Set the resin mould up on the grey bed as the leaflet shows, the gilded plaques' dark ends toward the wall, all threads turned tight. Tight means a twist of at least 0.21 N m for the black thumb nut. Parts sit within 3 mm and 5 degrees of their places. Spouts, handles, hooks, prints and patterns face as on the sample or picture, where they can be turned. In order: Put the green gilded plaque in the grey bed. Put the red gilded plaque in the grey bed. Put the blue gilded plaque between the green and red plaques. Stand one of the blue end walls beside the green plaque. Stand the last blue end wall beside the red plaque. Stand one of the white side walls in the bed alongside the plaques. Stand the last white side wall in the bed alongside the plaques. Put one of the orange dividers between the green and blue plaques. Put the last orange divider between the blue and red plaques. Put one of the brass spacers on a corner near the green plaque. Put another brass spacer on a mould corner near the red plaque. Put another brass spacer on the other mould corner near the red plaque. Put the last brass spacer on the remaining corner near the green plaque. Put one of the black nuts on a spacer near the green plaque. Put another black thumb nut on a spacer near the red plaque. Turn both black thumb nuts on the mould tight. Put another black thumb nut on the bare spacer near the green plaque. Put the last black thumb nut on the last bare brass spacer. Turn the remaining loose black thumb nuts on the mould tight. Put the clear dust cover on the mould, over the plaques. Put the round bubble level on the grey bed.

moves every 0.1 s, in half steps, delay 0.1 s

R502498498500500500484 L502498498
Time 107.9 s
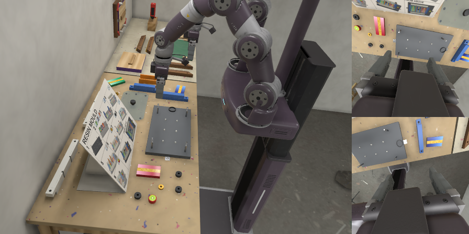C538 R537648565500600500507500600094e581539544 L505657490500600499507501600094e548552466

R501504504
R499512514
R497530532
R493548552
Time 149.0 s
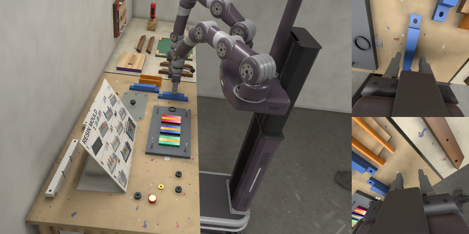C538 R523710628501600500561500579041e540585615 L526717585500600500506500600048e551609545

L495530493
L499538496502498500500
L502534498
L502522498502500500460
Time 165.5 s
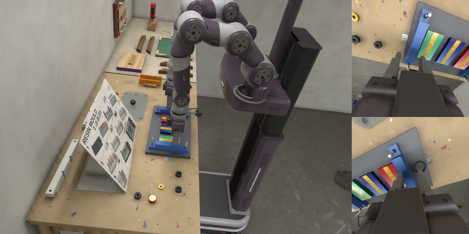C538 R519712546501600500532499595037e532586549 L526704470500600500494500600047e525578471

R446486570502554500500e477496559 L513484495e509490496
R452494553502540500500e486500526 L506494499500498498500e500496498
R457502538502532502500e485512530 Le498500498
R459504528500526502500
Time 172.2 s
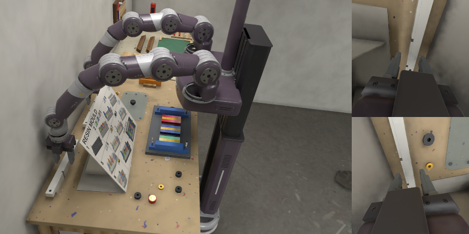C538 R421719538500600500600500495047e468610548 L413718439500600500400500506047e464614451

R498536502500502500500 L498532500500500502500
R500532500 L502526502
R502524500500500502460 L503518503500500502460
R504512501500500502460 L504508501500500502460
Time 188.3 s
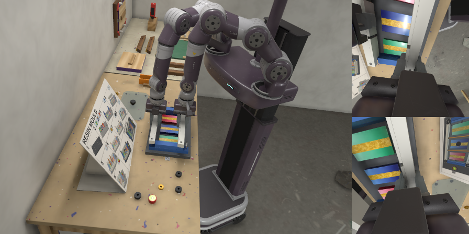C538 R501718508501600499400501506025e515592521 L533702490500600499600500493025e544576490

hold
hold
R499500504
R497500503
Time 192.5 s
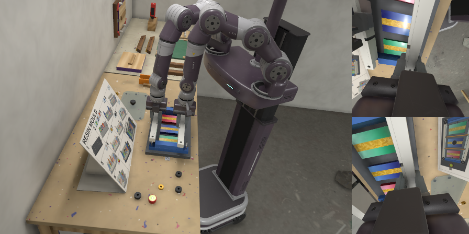C538 R502714508501600502400501506025e517588521 L533702490500600499600500493025e544576490

R502508500
R502506500
R502506500
R502506500
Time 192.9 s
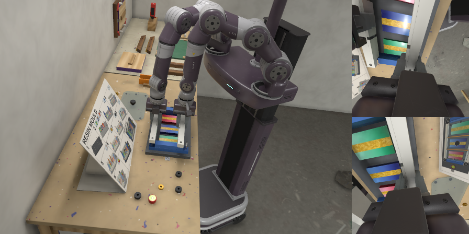C538 R502716508501600502400501506025e517591521 L533702490500600499600500493025e544576490

R502504500
R502504500
R502496500500500500500
hold
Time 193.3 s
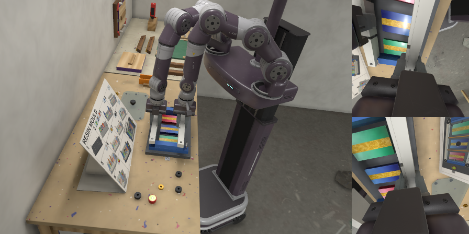C538 R502717508501600502400500506025e516592520 L533702490500600499600500493025e544576490

hold
hold
hold
hold
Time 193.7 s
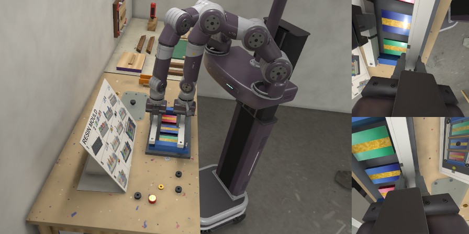C538 R501717508501600502400501506025e516592520 L533702490500600499600500493025e544576490

R502500502
R500502502
R503502503
R510502502
R510502500500500498500
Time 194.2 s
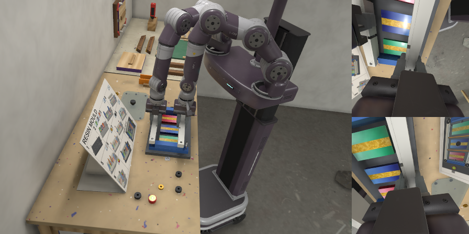C538 R501717508501600502400501506025e516592521 L533702490500600499600500493025e544576490

hold
R502500500
R498500502
hold
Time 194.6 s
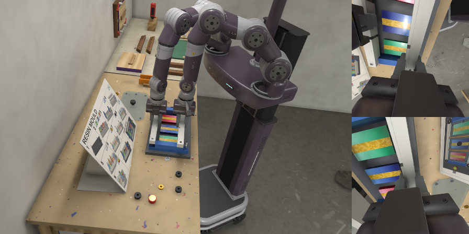C538 R502718508501600500400501506025e516592521 L533702490500600499600500493025e544576490

R502500500
R504500501
hold
hold
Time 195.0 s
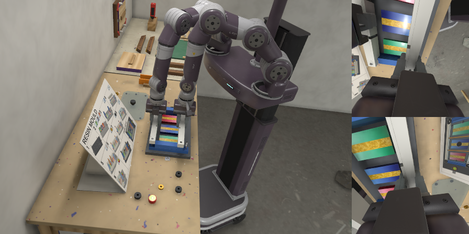C538 R502718508501600500400501505025e516592521 L533702490500600499600500493025e544576490

hold
R500498502
R497500503
R503500503
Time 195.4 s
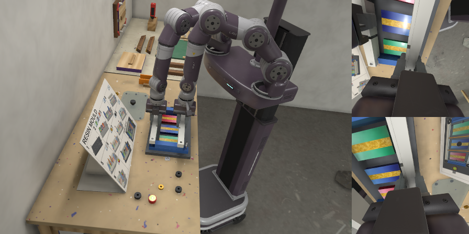C538 R502718508501600501400501505025e516592521 L533702490500600499600500493025e544576490

R510500502
R510500500
hold
R502498500
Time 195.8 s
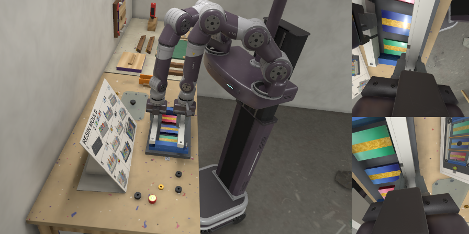C538 R502718508501600500400501506025e516592521 L533702490500600499600500493025e544576490

R496498501
R498500502
R502500500
R504500501
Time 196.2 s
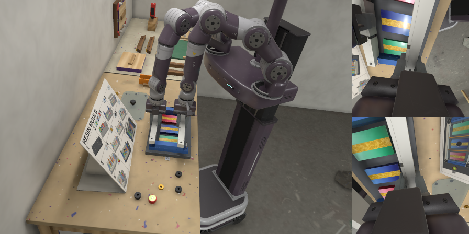C538 R501718508501600501400501506025e516592521 L533702490500600499600500493025e544576490

hold
hold
hold
R500498502504500499500
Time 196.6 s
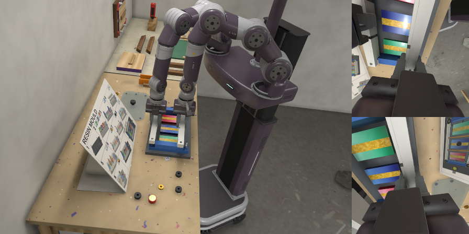C538 R501718508501600500400501506025e516592521 L533702490500600499600500493025e544576490

R497498503
R503500503504500499500
R512500501
hold
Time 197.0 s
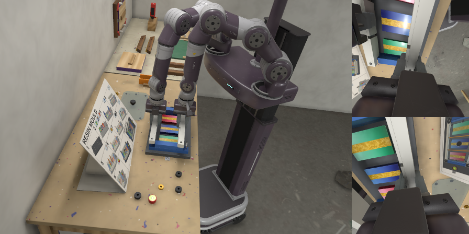C538 R501718508501600501400501506025e516592521 L533702490500600499600500493025e544576490

hold
R502500502
R495500503
R498500502
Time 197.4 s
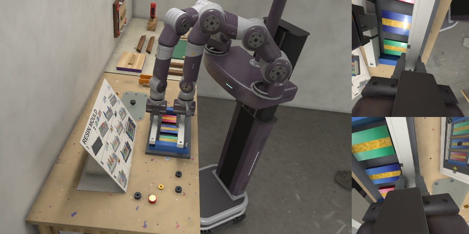C538 R502718508501600501400501506025e516592521 L533702490500600499600500493025e544576490

R502500500
R504500501
hold
hold
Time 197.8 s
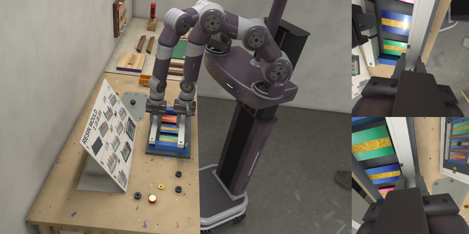C538 R501718508501600501400501506025e516592521 L533702490500600499600500493025e544576490

hold
R499500504
R497500505
R505500503
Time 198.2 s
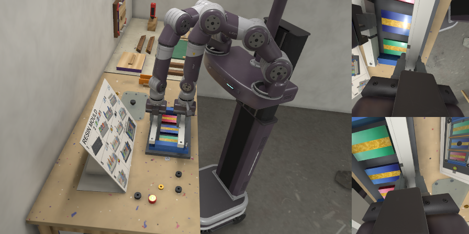C538 R501718509502600501400501506025e516592521 L533702490500600499600500493025e544576490

R512500503504500501500
R513500499
R509498498
R502498498
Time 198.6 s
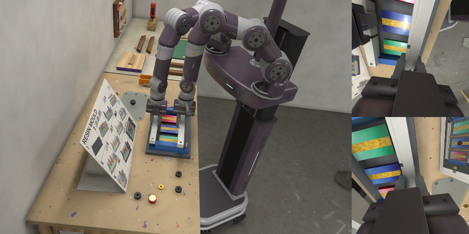C538 R502718508501600501400500506025e516592520 L533702490500600499600499493025e544576490

R494498501
R496500501
R504500501
hold
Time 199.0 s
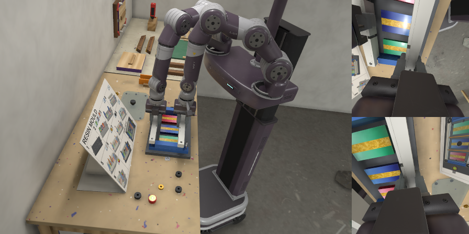C538 R501718508501600502400501506025e516593521 L533702490500600499600500493025e544576490

hold
hold
hold
R503496503
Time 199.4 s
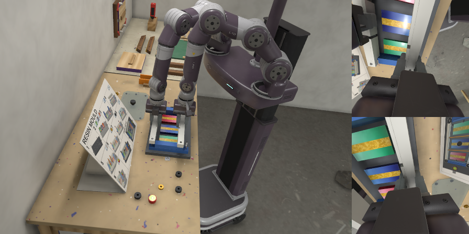C538 R502718508501600502400501506025e516592520 L533702490500600499600500493025e544576490

R503488503
R502482500
R502480500
R502480500502500500500
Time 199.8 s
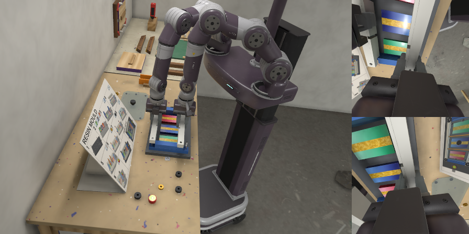C538 R502716509502600503400501506025e516591521 L533702490500600500600500493025e544576490

R502480500
R502480500502500500500
R500480500
R500480500502500500500
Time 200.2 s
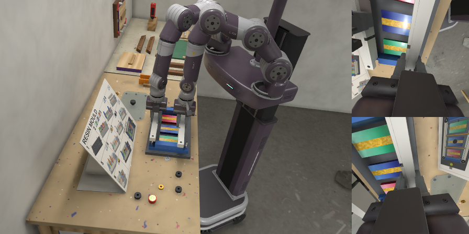C538 R502712509502600504400501506025e517588521 L533702490500600499600500493025e544576490

R502480500502500498500
R502484500
hold
hold
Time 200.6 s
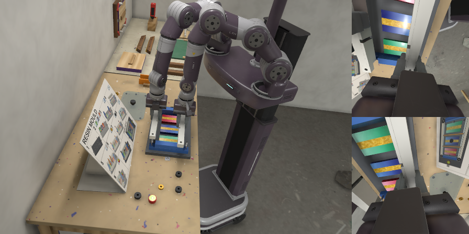C538 R502709509502600505400502506025e518585521 L533702490500600499600500493025e544576490

hold
R504498501
R504500499498500502500
R502504498
R502506500498500502500
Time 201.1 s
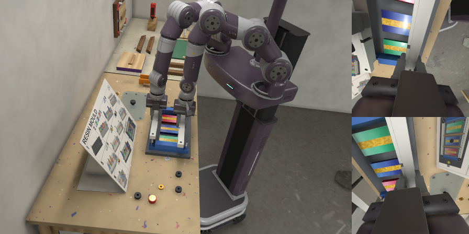C538 R502710508502600505400501506025e518585521 L533702490500600499600500493025e544576490

R502508500
R502506500
R502504500
R502504500
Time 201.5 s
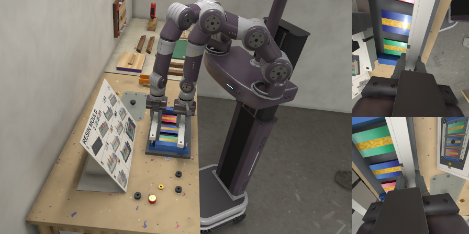C538 R502712508501600504400501506025e518587521 L533702490500600499600500493025e544576490

R504506501
R502508500
R502508500
R502492500
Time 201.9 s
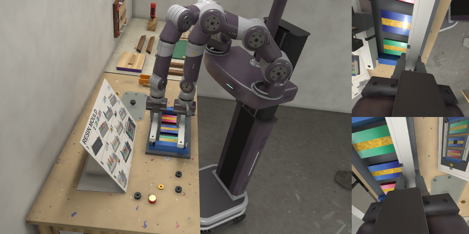C538 R502714508501600504400501506025e517589521 L533702490500600499600500493025e544576490

hold
hold
hold
hold
hold
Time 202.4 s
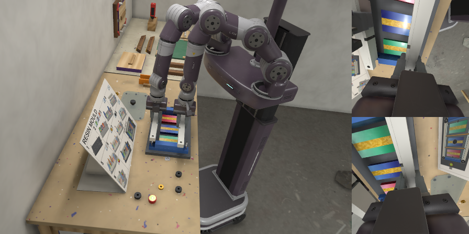C538 R502713508501600504400501506025e517588521 L533702490500600499600500493025e544576490

hold
R502498500
R502500500
R502504500
R502508500
R502510500
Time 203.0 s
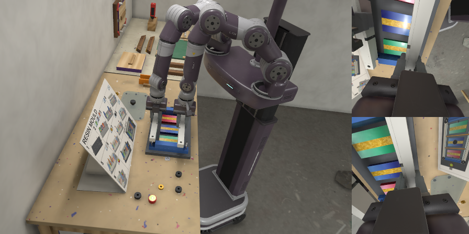C538 R502714508501600504400501506025e517589521 L533702490500600499600500493025e544576490

R504508501
R502506500
R502506500
R502504500
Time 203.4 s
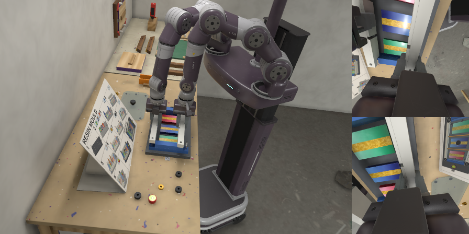C538 R502716508501600504400501506025e517591520 L533702490500600499600500493025e544576490

R502504500
R504506501
R504510501
R502494500502500498500
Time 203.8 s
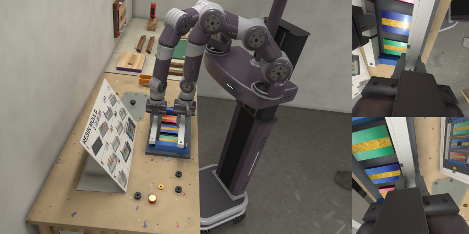C538 R502718508501600502400501506025e516592520 L533702490500600499600500493025e544576490

R502490500504500499500
hold
hold
hold
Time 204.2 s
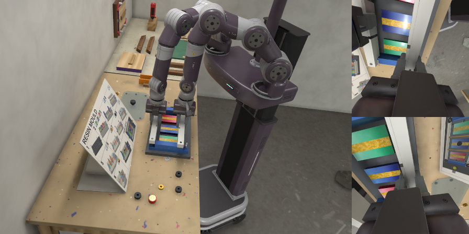C538 R502718508501600504400501506025e517592520 L533702490500600500600500493025e544576490

hold
R500500502
R498500502
R504498501
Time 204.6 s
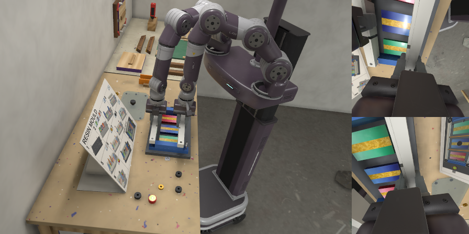C538 R502718508501600503400501506025e516593520 L533702490500600499600500493025e544576490

R510498500502500500500
hold
R506498499
R502498500
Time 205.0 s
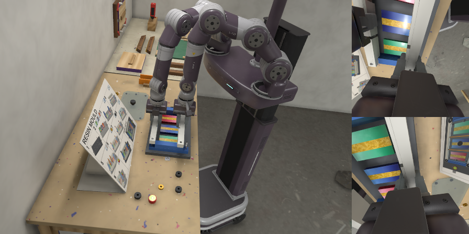C538 R502718508501600503400500506025e517592520 L533702490500600499600500493025e544576490

R498498502
hold
R504498501
hold
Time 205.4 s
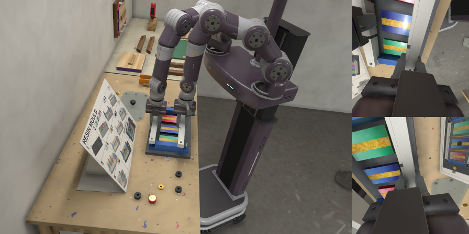C538 R501718508501600503400501506025e516593520 L533702490500600499600500493025e544576490

hold
hold
R500498502
R497498503
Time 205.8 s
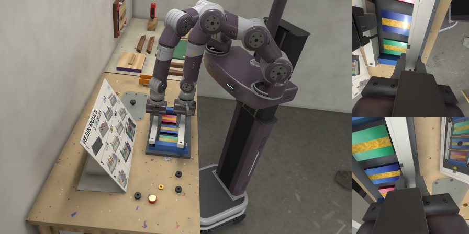C538 R502718508501600503400501506025e517593520 L533702490500600499600500493025e544576490

R503498503502500498500
R510498500
R511498498
hold
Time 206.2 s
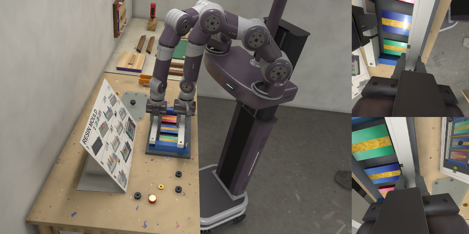C538 R502718508501600504400501506025e517593520 L533702490500600499600500493025e544576490

R502498500
R496498501
R498498502
R504498501
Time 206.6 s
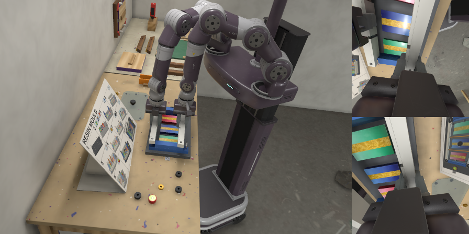C538 R501718508502600504400502506025e516593520 L533702490500600499600500493025e544576490

hold
hold
hold
R500498502
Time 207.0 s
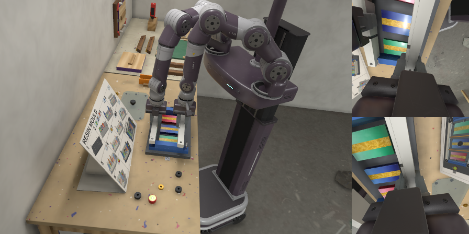C538 R502718508502600504400501506025e516593520 L533702490500600499600500493025e544576490

R496498501
R504498501
R510498500
R512498501
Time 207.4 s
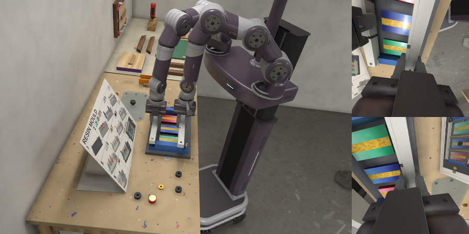C538 R502718508502600504400501506025e516593520 L533702490500600499600500493025e544576490

R508498500
R502498500
R496498501
R498498502
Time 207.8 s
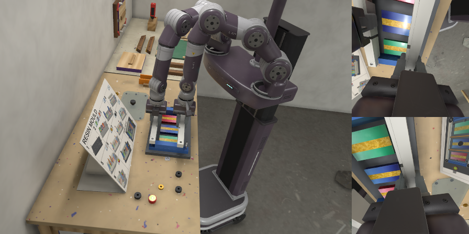C538 R502718508502600504400501506025e517593520 L533702490500600499600500493025e544576490

R502498500
R504498501
R504498501
hold
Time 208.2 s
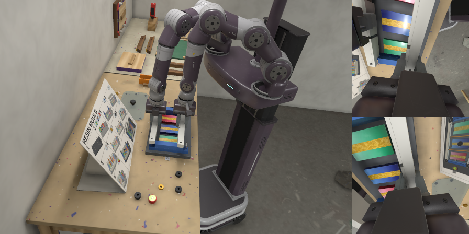C538 R502718508502600504400501506025e516593520 L533702490500600499600500493025e544576490

hold
R500498502
R495498503
R503498503
R512498501
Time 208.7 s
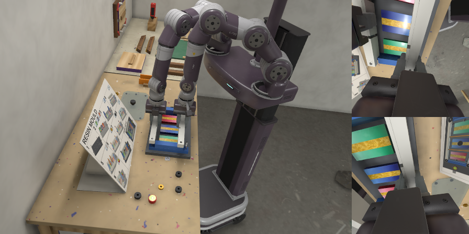C538 R501718509502600504400502506025e516593520 L533702490500600499600500493025e544576490

R513498499
R509498498
R502498498
R494498499
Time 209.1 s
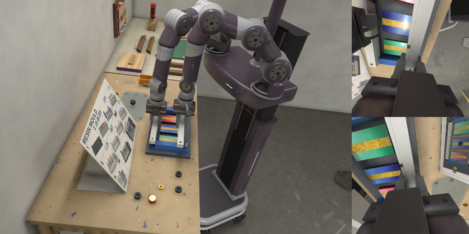C538 R502718508501600504400501506025e517593520 L532702490501600499600499493025e544576490

R496498501
R502498500
R504498501
hold
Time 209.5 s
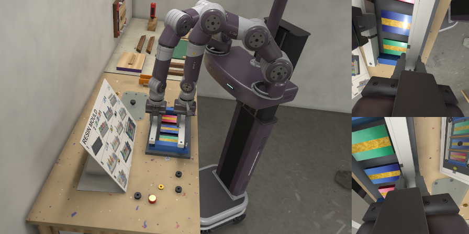C538 R502718508502600504400501506025e516593520 L533702490500600499600500493025e544576490

R504498501
hold
hold
R503496503504500501500
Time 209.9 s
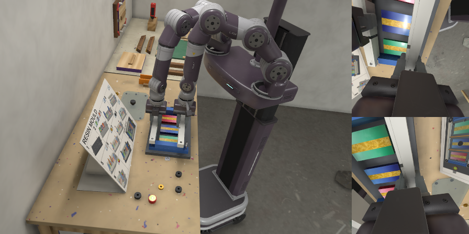C538 R502718508502600504400501506025e516593520 L533702490500600499600500493025e544576490

R503494505506500501500
R503494503506500499500
hold
R502498502502500500500
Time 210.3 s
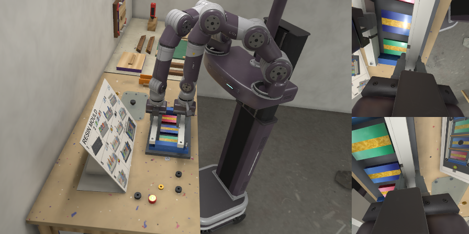C538 R502718509502600507400501506025e517593519 L533702490500600499600500493025e544576490

R502498502502500500500
hold
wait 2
R502498500
hold
